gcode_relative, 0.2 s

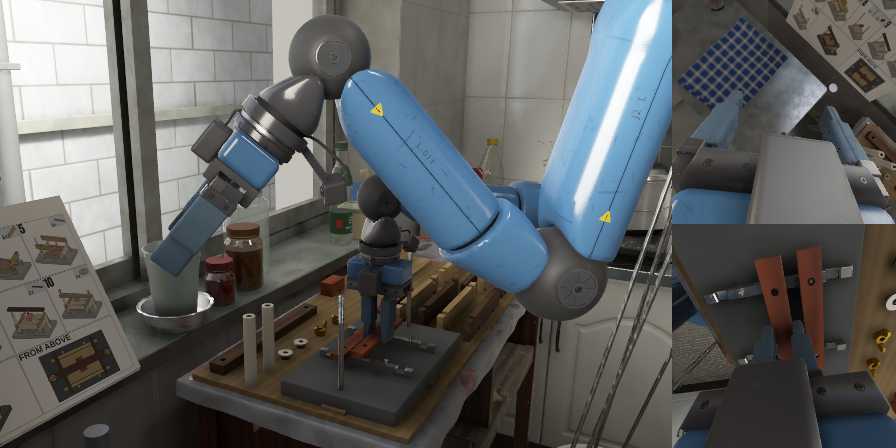R 435 37 78, 0 0 -100, 100 -5 0, 21. L 475 465 335, 55 34 -76, 53 -85 0, 94. Base. Camera 97 915 496, 42 -88 -24, -90 -43 1

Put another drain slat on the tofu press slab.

T1 G91 G1 X-0.9 Y0.1 Z-4.4 A0.0 B0.0 C0.2 S0.0
